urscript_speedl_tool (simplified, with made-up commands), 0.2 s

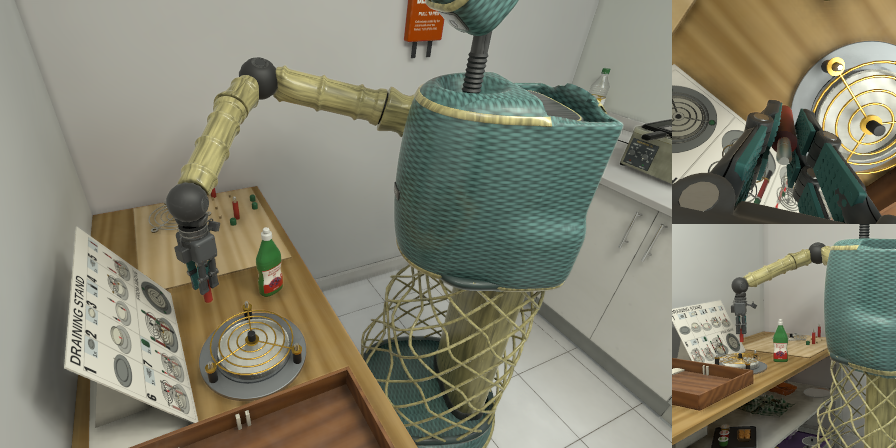R -313 681 768, 1 100 1, 79 0 -61, 17. Base. Camera 845, 1 55 84, 100 -2 0

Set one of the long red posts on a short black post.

speedl(in_tool([-0.157, 0.182, -0.023, 0.00, 0.00, 0.00]), a=5)
rq_move(255)
set_base([0.000, 0.000, 0.00])
